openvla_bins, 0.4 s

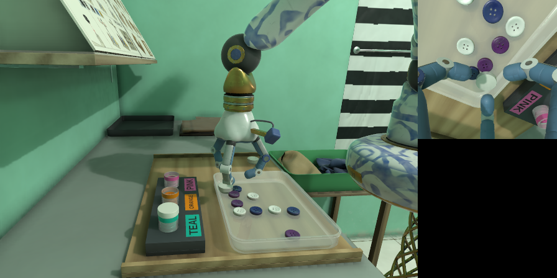R 55 84 550, -2 96 28, -99 2 -13, 42, tips 0 -29 133, 25 14 132, -25 15 133. Base. Camera 1092, 2 -96 -28

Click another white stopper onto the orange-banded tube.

129 131 130 128 132 129 74 128 128 128 128 128 128 128 128 128 128 128 128
